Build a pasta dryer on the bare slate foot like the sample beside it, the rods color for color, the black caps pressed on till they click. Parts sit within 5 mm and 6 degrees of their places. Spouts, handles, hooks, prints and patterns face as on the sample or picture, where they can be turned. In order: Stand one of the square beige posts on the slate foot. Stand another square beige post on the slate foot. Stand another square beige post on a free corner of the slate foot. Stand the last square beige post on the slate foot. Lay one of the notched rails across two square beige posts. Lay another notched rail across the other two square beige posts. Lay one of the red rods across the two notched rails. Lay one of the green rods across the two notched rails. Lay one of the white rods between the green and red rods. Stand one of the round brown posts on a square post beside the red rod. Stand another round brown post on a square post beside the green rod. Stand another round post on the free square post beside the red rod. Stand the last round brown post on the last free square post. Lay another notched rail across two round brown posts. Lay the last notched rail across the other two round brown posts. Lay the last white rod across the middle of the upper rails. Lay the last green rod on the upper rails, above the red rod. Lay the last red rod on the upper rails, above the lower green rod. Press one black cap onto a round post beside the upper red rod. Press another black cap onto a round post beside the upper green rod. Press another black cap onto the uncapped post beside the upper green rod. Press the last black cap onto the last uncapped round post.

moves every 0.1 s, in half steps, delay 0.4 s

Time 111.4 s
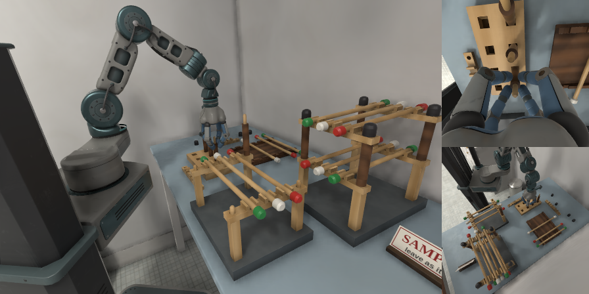C521 R488583468500600500591500459020t500480657i519500657m500519657r479500657e438472442

R500454498t500516490i475500484m500475484r523500486
R500434496t500519488i471500481m500470481r527500482
R502416486t500516491i475500485m500475485r523500486
R502406472t500517491i473500483m500472483r526500484
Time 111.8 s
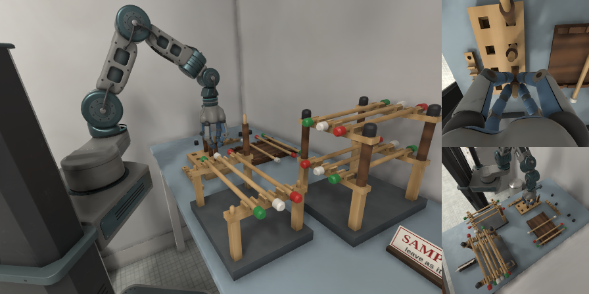C521 R488580468500600500591500459017t500482658i517500658m500518658r482500658e436471441

R505410450t500519489i470500480m500469480r528500481
R507420432t500520488i468500479m500468478r530500480
R509436418
R511448408
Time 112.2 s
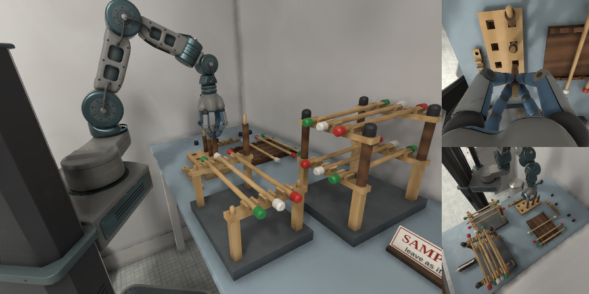C521 R488565465500600500591500459013t500484656i515500657m500516657r483500656e429466436

R511460400i469500479
R510468396
R510474396
R512476396
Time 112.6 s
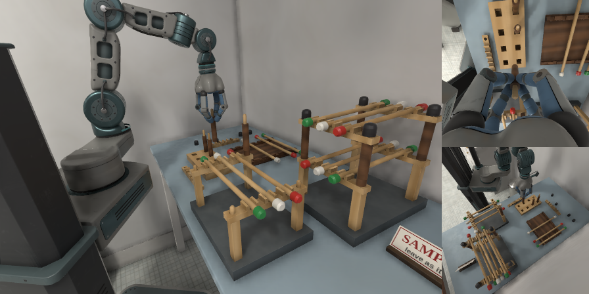C521 R489549450500600501591500459013t500484656i515500657m500516657r483500656e422463430

R512480394
R512484394
R512486394
R512486394
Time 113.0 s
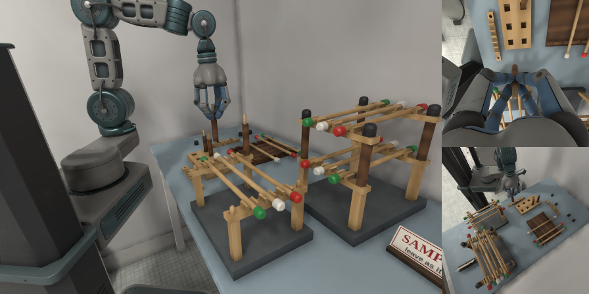C521 R491542428500600501591500459013t500484656i515500657m500516657r483500656e421462426

R512488394
R512492394
R512494394
R510494394
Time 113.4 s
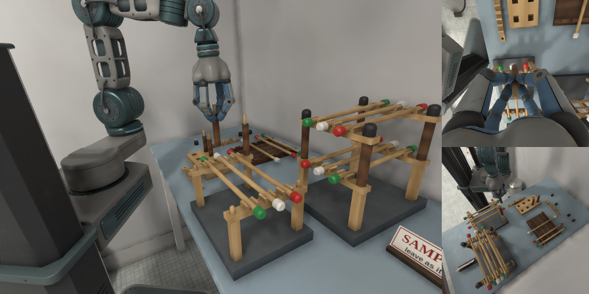C521 R494538405500600501591500459013t500484656i515500657m500516657r483500656e426462424

R512496394
R512498394
R512502394
R510504396
